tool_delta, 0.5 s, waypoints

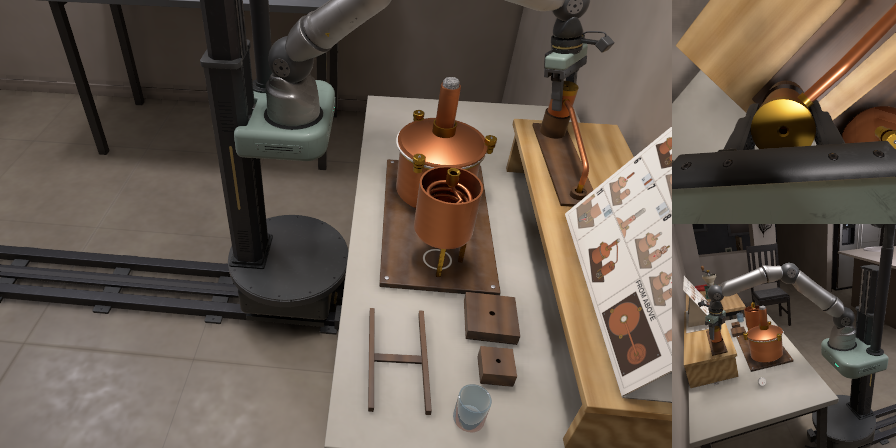R 542 651 1172, 16 98 -15, -70 1 -71, 51. Base. Camera 1596, 1 67 75, 100 -1 0

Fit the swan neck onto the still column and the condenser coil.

R504502476499501500490 B500500500
